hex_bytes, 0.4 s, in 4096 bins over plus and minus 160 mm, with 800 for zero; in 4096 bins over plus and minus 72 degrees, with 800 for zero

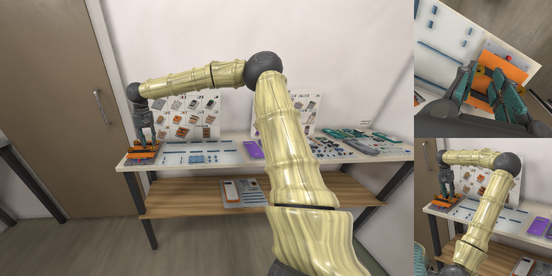R -288 341 594, 0 100 0, -96 0 -27, 33. Base. Head -35 28. Camera 432, 0 48 88, 100 0 0

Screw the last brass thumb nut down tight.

7A39907E1800802663B4E800800800800800
